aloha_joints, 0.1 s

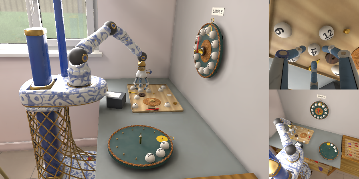R joints -55 60 -32 88 41 44 100, 494 289 42, 0 0 -100, -7 -100 0, 54, tips 0 -35 146, 30 17 146, -30 18 147. Torso joints 581. Base. Camera 244 -1245 660, 12 92 -38, 99 -12 3
[-0.955, 1.040, -0.553, 1.536, 0.709, 0.774, 1.744, 0.38, 0.000, -0.035, 0.146, 0.030, 0.017, 0.146, -0.030, 0.018, 0.147, 0.581, 0.000, 0.000, 0.000]

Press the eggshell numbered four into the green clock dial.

[-0.942, 1.074, -0.533, 1.525, 0.723, 0.746, 1.735, 0.38, 0.000, -0.035, 0.147, 0.030, 0.017, 0.146, -0.031, 0.018, 0.147, 0.582, 0.000, 0.000, 0.000]
